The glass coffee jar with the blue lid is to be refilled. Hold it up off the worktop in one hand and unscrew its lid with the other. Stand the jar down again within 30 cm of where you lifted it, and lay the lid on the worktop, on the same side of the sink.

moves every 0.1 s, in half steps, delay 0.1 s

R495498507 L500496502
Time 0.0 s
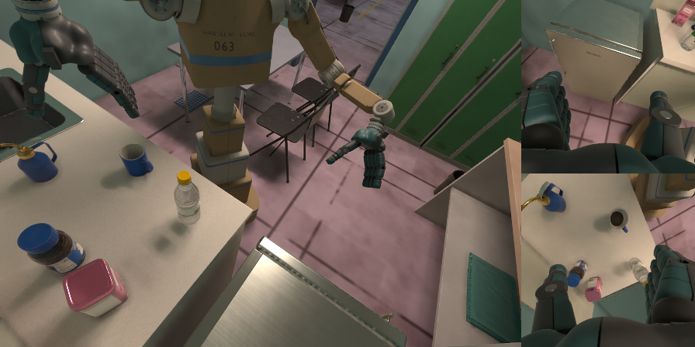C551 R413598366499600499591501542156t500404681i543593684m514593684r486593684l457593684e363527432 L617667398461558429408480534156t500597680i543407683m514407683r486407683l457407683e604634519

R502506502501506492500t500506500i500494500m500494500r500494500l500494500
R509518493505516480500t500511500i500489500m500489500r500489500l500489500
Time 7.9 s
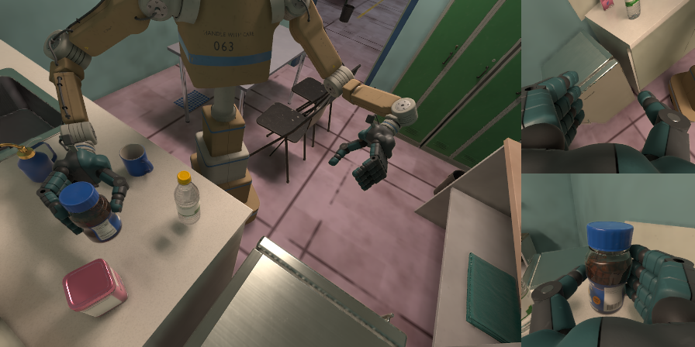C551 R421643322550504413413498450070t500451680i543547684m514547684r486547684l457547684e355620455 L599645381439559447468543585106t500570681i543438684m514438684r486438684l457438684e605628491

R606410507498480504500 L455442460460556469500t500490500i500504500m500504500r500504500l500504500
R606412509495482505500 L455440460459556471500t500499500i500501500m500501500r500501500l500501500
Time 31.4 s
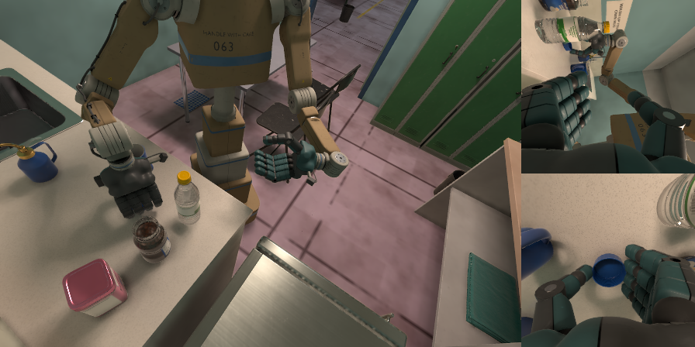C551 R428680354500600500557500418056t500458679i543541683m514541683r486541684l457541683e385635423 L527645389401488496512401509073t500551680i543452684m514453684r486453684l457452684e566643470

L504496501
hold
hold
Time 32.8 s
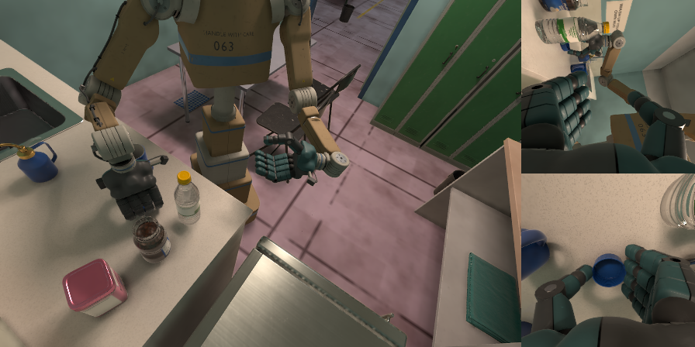C551 R428683355500600500557500418056t500458679i543541683m514541683r486541684l457541683e386636424 L527645388401488496512401509073t500551680i543453684m514453684r486452684l457453684e566643470

hold
hold
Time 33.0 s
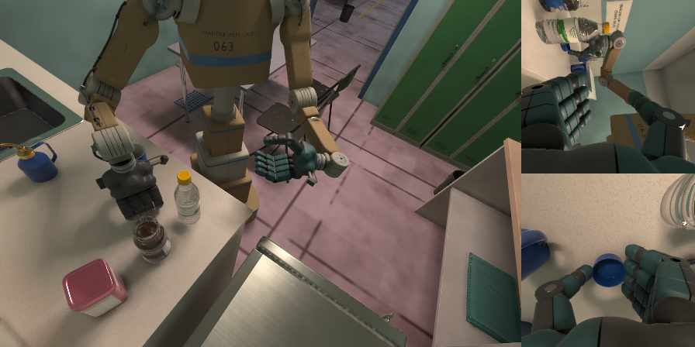C551 R428683354500600500557500418056t500458679i543541683m514541683r486541684l457541683e386636424 L527645388401488496512401509073t500551680i543453684m514453684r486453684l457453684e566643469

hold
Rt500522495i500490498m500489498r500489498l500490498
R502496502498502500500t500509498i500496499m500496499r500496499l500496499
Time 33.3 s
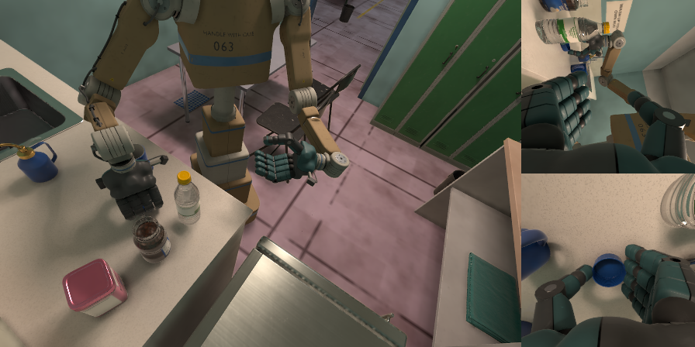C551 R427683355500600500557500418056t500458679i543541683m514541683r486541684l457541683e386636424 L527645388401488496512401509073t500551680i543453684m514453684r486453684l457453684e566643470

Rt500499500i500501500m500501500r500501500l500501500
Rt500499500i500501500m500501500r500501500l500501500
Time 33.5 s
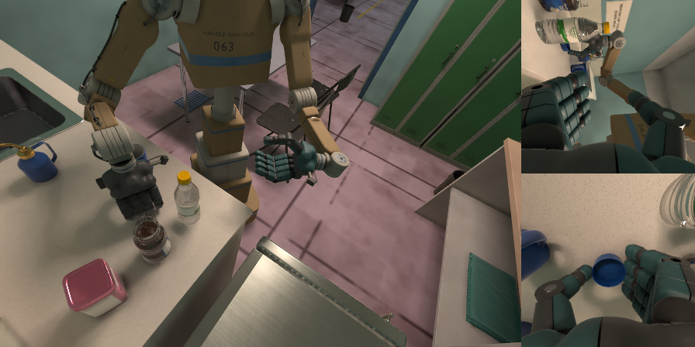C551 R428683354500600500557500418058t500457679i543541683m514541683r486541683l457541683e386636424 L527645388401488496512401509073t500551680i543453684m514453684r486452684l457452684e566643470

Rt500499500i500502500m500502500r500502500l500502500
R500494502t500498500i500502500m500502500r500502500l500502500
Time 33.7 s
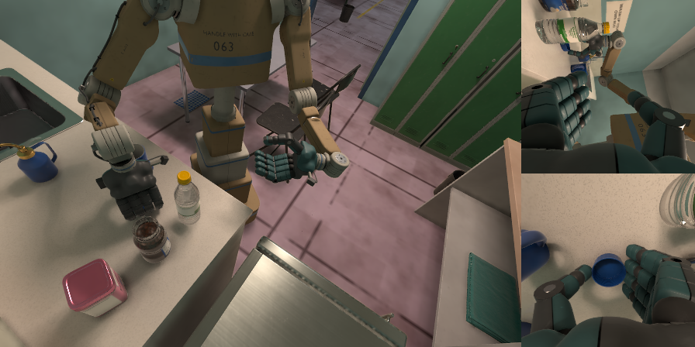C551 R428683354500600500557500418061t500456679i543543684m514543684r486543684l457543684e386636424 L527645388401488496512401509073t500551680i543453684m514452684r486453684l457452684e566643470

R500486502t500495500i500505500m500505500r500505500l500505500
R499474504t500489500i500508500m500508500r500510500l500508500
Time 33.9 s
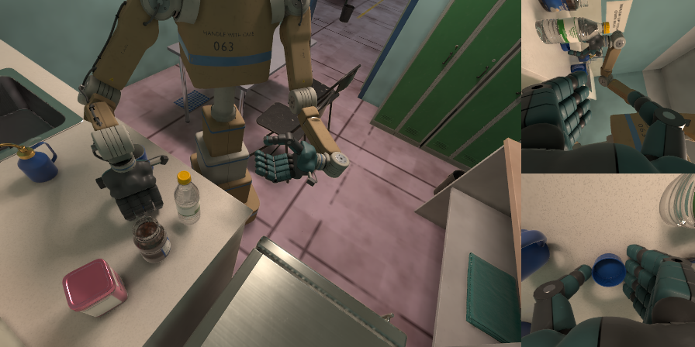C551 R428683354500600500557500418063t500455679i543544683m514544683r486544683l457544683e386636424 L527645388401488496512401509073t500551680i543453684m514453684r486453684l457453684e566643470

R501458504t500490501
R501446504494500501500t500493501r500505500
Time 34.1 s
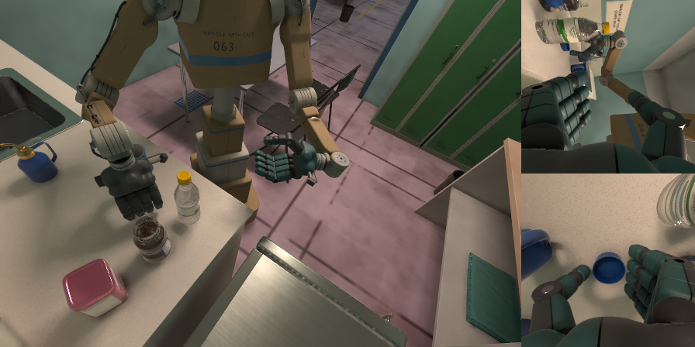C551 R427680354500600499557499418072t500450680i543549684m514549684r486549684l457549684e385635424 L527645388401488496512401509073t500551680i543453684m514453684r486453684l457453684e566643470

R499440504482500502500r500502500
R499438508469500502500
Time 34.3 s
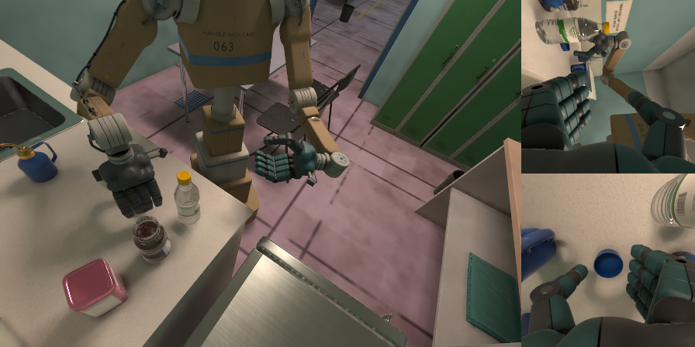C551 R428674354500600496557497418079t500446680i543551683m514551683r486551683l457551683e383633423 L527645388401488496512401509073t500551680i543452684m514452684r486452684l457452684e566643470

R499438510462500501500
R499440510458500501500
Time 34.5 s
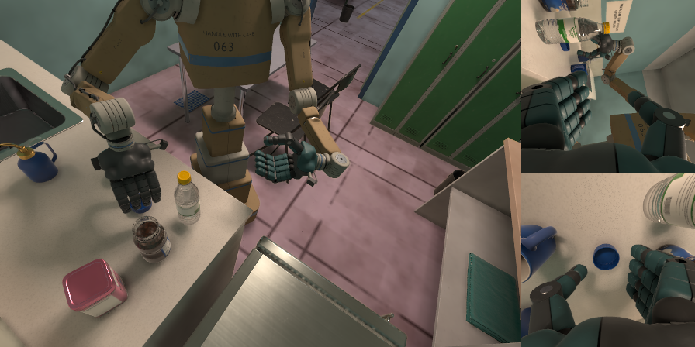C551 R428667355499599483557486419079t500446680i543551683m514551683r486551683l457551683e377630425 L527645388401488496512401509073t500551680i543452684m514452684r486452684l457452684e566643470

R501446508462500501500
R501452506466500502500
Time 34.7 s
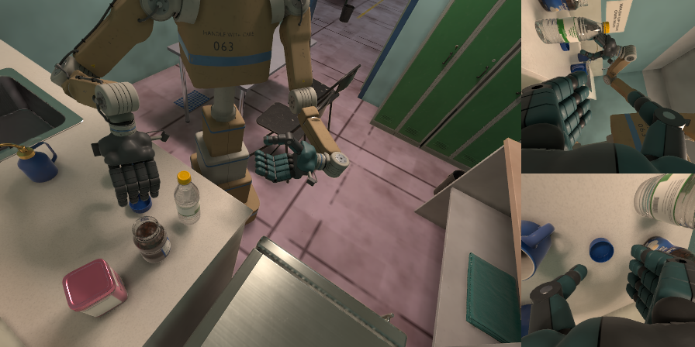C551 R427661355499594467557473422080t500446680i543551683m514551683r486551683l457551683e370625429 L527645388401488496512401509073t500551680i543452684m514452684r486452684l457452684e566643470

R501460504470500500500
R501464504474500501500
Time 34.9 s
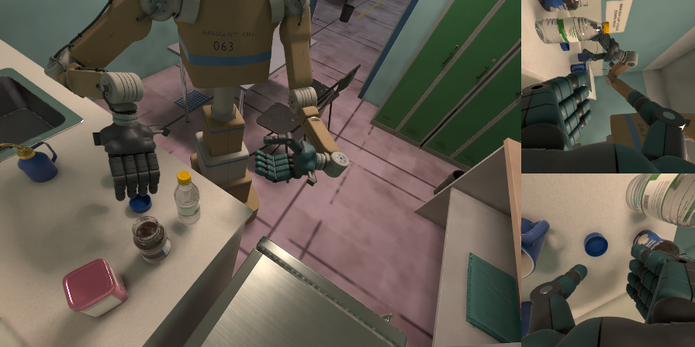C551 R428657355499590456557464426080t500446680i543551683m514551683r486551683l457551683e366623431 L527645388401488496512401509073t500551680i543452684m514452684r486452684l457452684e566643469

R501468504478500501500
R499474504482500502500
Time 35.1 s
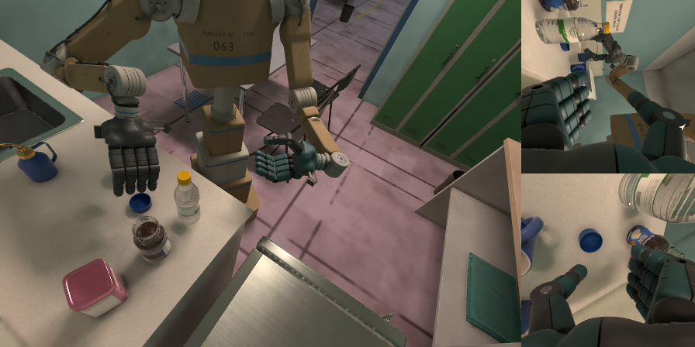C551 R428653355499585448557457429080t500446680i543551683m514551683r486551683l457551683e363620434 L527645388401488496512401509073t500551680i543452684m514452684r486452684l457452684e566642469

R499484504
hold
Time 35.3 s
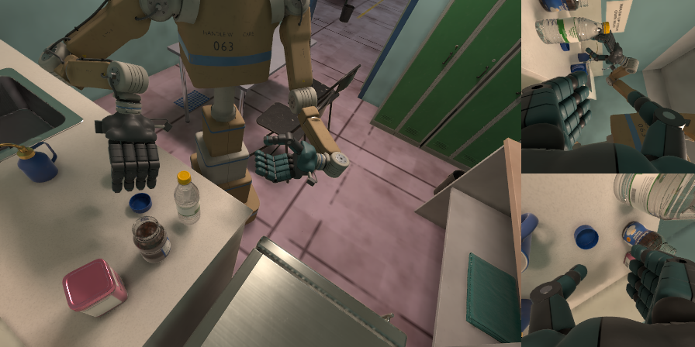C551 R428651355499582443557453432080t500446680i543551683m514551683r486551683l457551683e362620436 L527645388401488496512401509073t500551680i543452684m514452684r486452684l457452684e566642469

hold
hold
